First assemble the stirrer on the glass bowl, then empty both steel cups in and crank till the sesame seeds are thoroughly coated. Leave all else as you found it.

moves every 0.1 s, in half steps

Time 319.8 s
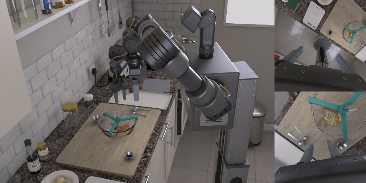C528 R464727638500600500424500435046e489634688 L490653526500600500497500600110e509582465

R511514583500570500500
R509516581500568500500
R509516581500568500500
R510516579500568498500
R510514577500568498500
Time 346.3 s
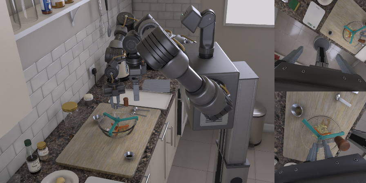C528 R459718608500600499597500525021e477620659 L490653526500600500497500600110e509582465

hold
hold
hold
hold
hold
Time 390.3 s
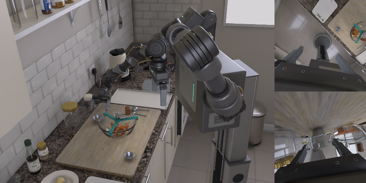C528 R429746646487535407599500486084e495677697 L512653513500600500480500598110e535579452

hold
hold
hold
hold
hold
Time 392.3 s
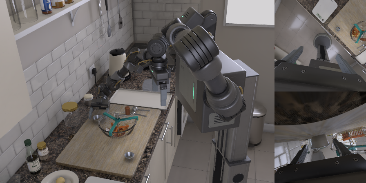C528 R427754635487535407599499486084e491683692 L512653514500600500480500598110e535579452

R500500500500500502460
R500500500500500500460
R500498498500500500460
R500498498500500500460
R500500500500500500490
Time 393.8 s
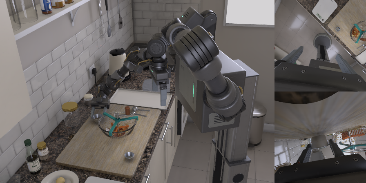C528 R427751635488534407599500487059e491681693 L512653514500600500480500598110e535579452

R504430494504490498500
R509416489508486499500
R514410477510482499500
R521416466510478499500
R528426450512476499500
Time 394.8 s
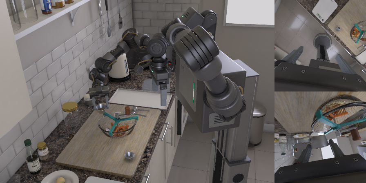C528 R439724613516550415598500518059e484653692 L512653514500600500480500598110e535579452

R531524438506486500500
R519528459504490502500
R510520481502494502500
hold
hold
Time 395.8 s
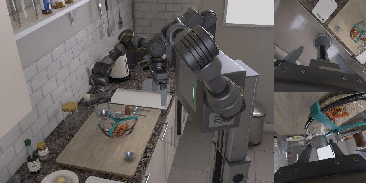C528 R443729603522555420596500527059e479653687 L512653514500600500480500598110e535579452

R498506498529486508500e476478474
R496512496539482513500
R498514496545480518500
R499514494547480520500e463458443
R498512496547482520500
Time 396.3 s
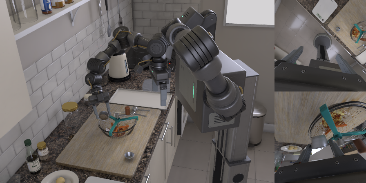C528 R443732602524581447591500541059e472645677 L512653513500600500480500598110e534579452

R500508496546484522500
R500504496546486524500
R502500494548490524500e470466431
R503498492546494524500
R503502492544498526500
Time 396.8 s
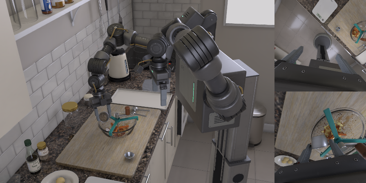C528 R443733601509598485587500550059e464635661 L512653514500600500480500598110e534579452

R502504494538498523500
R504506496531500517500
R502504496523500512500
R502506498519500512500
R502504498519500512500
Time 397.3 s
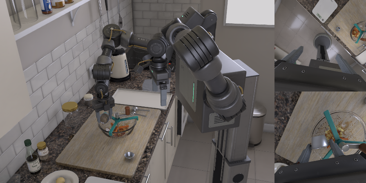C528 R443734600496600507586500550059e459631645 L512653514500600500480500598110e534579452

R502504496519500512500
R502504496521500512500
R504506496521500512500
R502506496519500512500
R502504496519500512500
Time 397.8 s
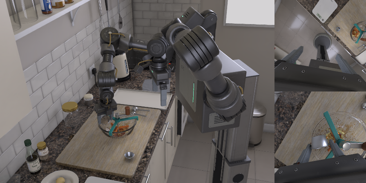C528 R444736599485596525587500550059e457631631 L512653513500600500480500598110e534579452

R502504496519500510500e498498432
R504504496519500510500e502492424
R502500496519500512500
R502498496519500512500
R502496496519500512500
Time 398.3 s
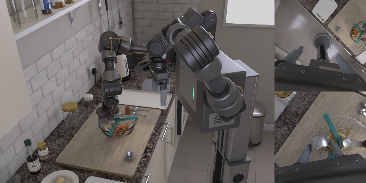C528 R444736598477589540586500550059e457631614 L512653513500600500480500598110e535579452

R502496498519500512500
R502496498519500512500e514500423
R502496496521500512500
R502496494519500512500e520500423
R504498496519500510500e524502424
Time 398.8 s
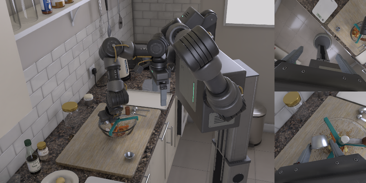C528 R445735598468578554586500550059e460632596 L512653513500600500480500598110e534579452

R500498498513500507500
R500498500508500505500e513500467
hold
hold
hold
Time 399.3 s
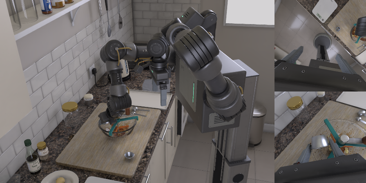C528 R445735598466574558586500550059e463632588 L512653514500600500480500598110e535579452

hold
hold
hold
hold
R500500500498502500500
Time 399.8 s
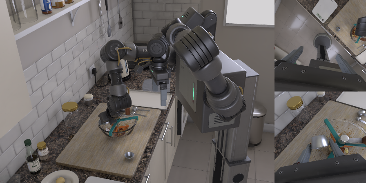C528 R445735597466574558586500550059e463632588 L512653513500600500480500598110e535579452

R500502502489502493500
R498502506477500486500
R497506508462500477500e471470628
R497506510450500472500e467488682
R495500514441500465500e477508727
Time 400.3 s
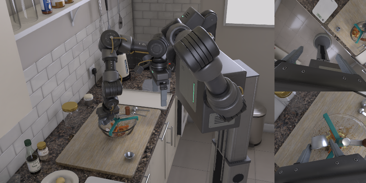C528 R445736598481592535587499550059e458628610 L512653513500600500480500598110e534579452

R493492515437500463500e498532741
R493486513433500462500e522540721
R495484512433500462500
R495488508433502464500
R498494506433506464500
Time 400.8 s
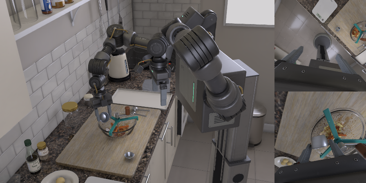C528 R443733602512597480587500549059e463636660 L512653514500600500480500598110e534579452

R497496508435512467500
R497492508435518467500
R501486508434522470500
R503478508434526472500
R501470514442528479500
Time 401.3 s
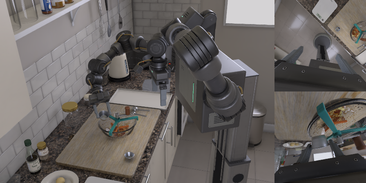C528 R443730603525566429594500533059e475653683 L512653514500600500480500598110e534579452

R492464527453528486500
R477468554469526491500
R463478581480524494500
R454502595484524497500
R452526594486526499500
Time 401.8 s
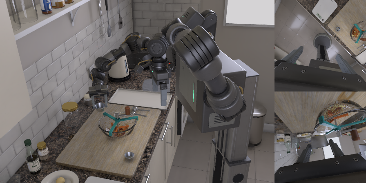C528 R435725620510546412599500511059e488660695 L512653514500600500480500598110e535579452

R459556585486528499500
R464574569486528501500
R474592550488526501500
R481596533488524501500
R489586515492518501500
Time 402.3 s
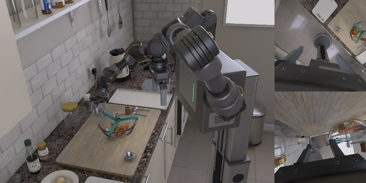C528 R428745635491536407600500490059e492675696 L512653514500600500480500598110e535579452

R494570505494512500500
R496548498
R500532496
R500516496500502502500
R502506500500502500525
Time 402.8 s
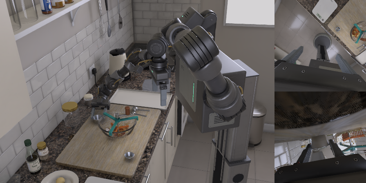C528 R427754635487534407599500486059e493684693 L512653514500600500480500598110e535579452

hold
hold
hold
hold
hold
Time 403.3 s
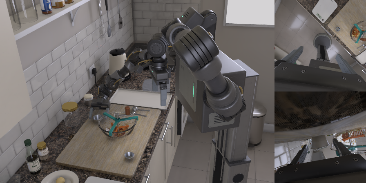C528 R427754635487534407599500486084e493684693 L512653514500600500480500598110e534579452

hold
hold
R503484518
R505466537500500500462
R512446555504500500500
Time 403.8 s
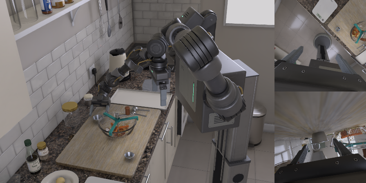C528 R428751638487534407599500486084e494682695 L512653514500600500480500598110e534579452

R522432552508500499500
R539428519522500498500
R556432477537500495500
R568438449547500492500
R573444440553498490500
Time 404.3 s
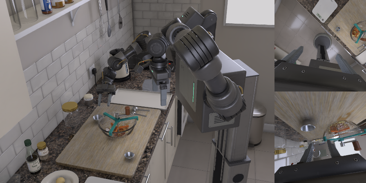C528 R440734638488558419599500485046e504662706 L512653514500600500480500598110e534579452

R573446440557498491500
R571448440561498491500
R571450442561498491500
R571450440561498491500e421452455
R571450438559498491500
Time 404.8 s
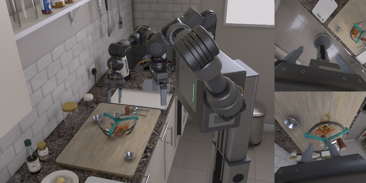C528 R456723626494588453599500486046e500652704 L512653514500600500480500598110e535579452

R570450436559500491500e370416393
R570458436555500490500e369390363
R567466437549500492500e386370344
R556488452539500495500e418394355
R539506467526500496500e447430385
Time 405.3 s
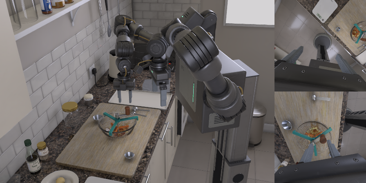C528 R473714610499600496599501486046e473627673 L512653513500600500480500598110e534579452

R521512484
hold
R502502502500500498500
hold
hold
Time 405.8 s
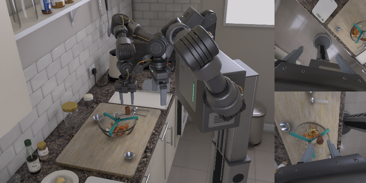C528 R475715609500600500599500486046e469623665 L512653514500600500480500598110e535579452

R498516496
R498532498
R498542500
R498542502
R498538502
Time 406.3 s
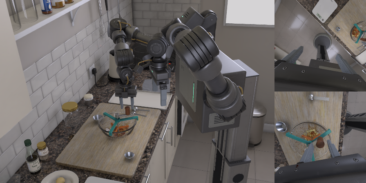C528 R474723609500600500599500486046e467629664 L512653514500600500480500598110e535579452

R500532500
R502520498
hold
hold
hold
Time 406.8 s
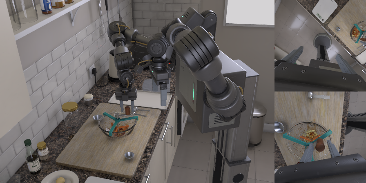C528 R475727609500600500599500486046e465633663 L512653513500600500480500598110e535579452

R500500502500500500460
R500500500500500500460
R500500500500500500460
R500500500500500500460
R500500500500502500473
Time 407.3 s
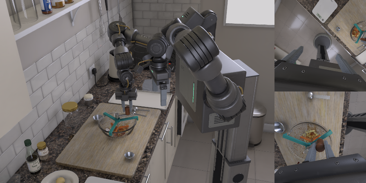C528 R474727609500600500599500486026e466633663 L512653514500600500480500598110e535579452

hold
hold
hold
hold
hold
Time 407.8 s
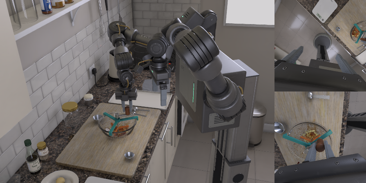C528 R474727609500600500599500485026e466633663 L512653514500600500480500598110e535579452

R500500502
R497498512
R492496525
R481496541e524498544
R466498551e530500553
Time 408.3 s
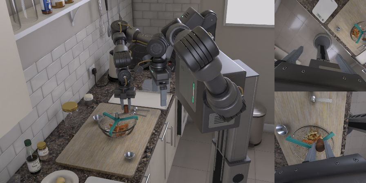C528 R472727614501600500599499486026e468633669 L512653513500600500480500598110e535579452

R442500551e528504548
R420500544e519506532
R404500516e500502502
R403498486e480498470
R414498453e463496437
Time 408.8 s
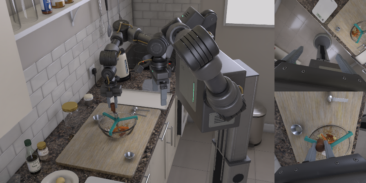C528 R452727619502600500599498485026e470634673 L512653514500600500480500598110e534579452

R430498428
R457498410500500504500
R486498403
R518498405
R545500413
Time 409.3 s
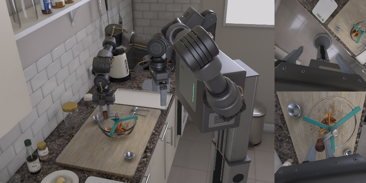C528 R446726597500600500599500486026e461633653 L512653514500600500480500598110e534579452

R572500434
R590500457e493490463
R599500488e499488486
R599498516500500498500e501496508
R586498547e509500535
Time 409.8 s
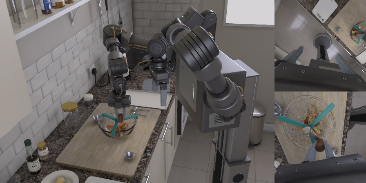C528 R468726592499600500599501486026e459632646 L512653513500600500480500598110e534579452

R568500572
R541502588
R514500597
R484500595
R457500587
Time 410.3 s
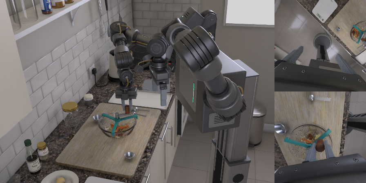C528 R473727613500600500599500486026e467634667 L512653514500600500480500598110e535579452

R430500566e539504567
R412498545
R401498512
R401498484
R412500453
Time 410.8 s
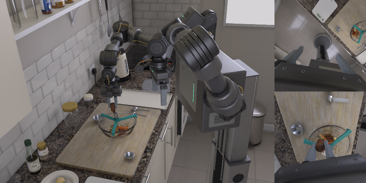C528 R452727619501600500599499486026e470635673 L512653514500600500480500598110e534579452

R432500428
R459498410
R486498403e463492411
R518498403
R545498411
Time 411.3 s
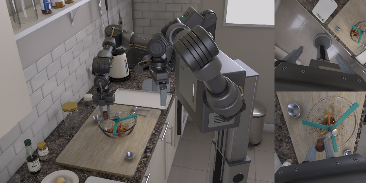C528 R447727597500600501599500486026e461634653 L512653514500600500480500598110e534579452

R572498434
R588500459
R599500490
R599500518e503496510
R586500547e511492535
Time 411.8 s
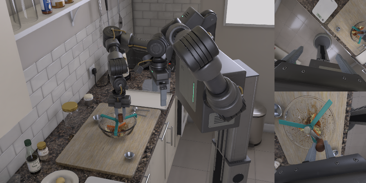C528 R468727592499600500599501486026e459634646 L512653513500600500480500598110e534579452

R568500570e520484554
R543500588e530482579
R516498596e540490598
R484500597e549500608
R455500589
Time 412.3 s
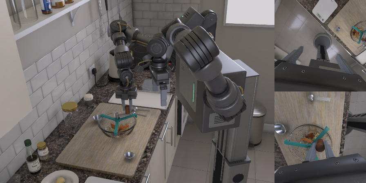C528 R473727614500600500599500486026e467632666 L512653514500600500480500598110e534579452

R428500568
R412500545
R403498512
R403498484
R414498453e463492437
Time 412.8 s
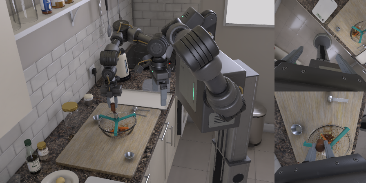C528 R452727619501600500599499486026e470634673 L512653514500600500480500598110e535579452

R430498430e458490420
R457498410e459492414
R486500403e465496417
R518500403
R545498411
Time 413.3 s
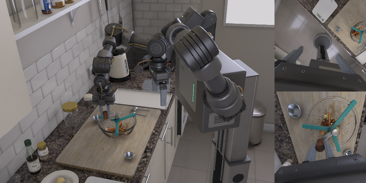C528 R446727597500600501599500486026e461632652 L512653514500600500480500598110e534579452

R572498432
R590500457
R597500490
R597500518
R586500547e509498535
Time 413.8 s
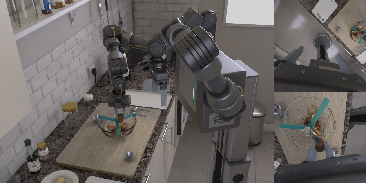C528 R468727592499600500599501486026e459632646 L512653513500600500480500598110e535579452

R570500570e517496558
R543500586e527500585
R516500596e538506599
R482498597e549508608
R455500589e550510596
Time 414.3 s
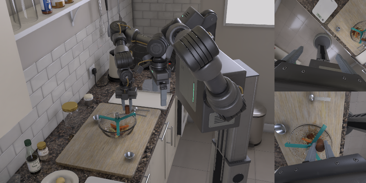C528 R474726611500600500599500486026e467633666 L512653513500600500480500598110e534579452

R430500568e540510572
R412500545e521506536
R403498510e496502496
R405498482e479500468
R421498459e468496447
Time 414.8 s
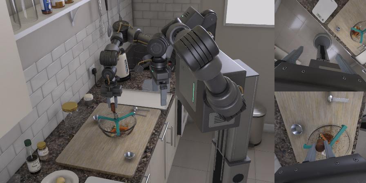C528 R452727619501600500599499486026e470635673 L512653514500600500480500598110e534579452

R444500449e469496443
R466500453
R481498462
R492498479
hold
